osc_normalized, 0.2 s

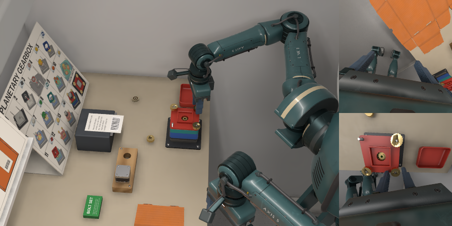R 153 -545 97, -1 0 -100, -37 -93 0, 33. L 410 -73 246, 0 0 -100, 0 -100 0, 110. Base. Camera 877 372 1268, -39 -58 -72, -84 54 2

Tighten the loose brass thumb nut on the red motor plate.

[0.000, 0.000, 0.000, 0.011, -0.010, 0.681, 0.40, 0.000, 0.000, 0.000, 0.000, 0.000, 0.000, -1.00, 0.000, 0.000, 0.000]
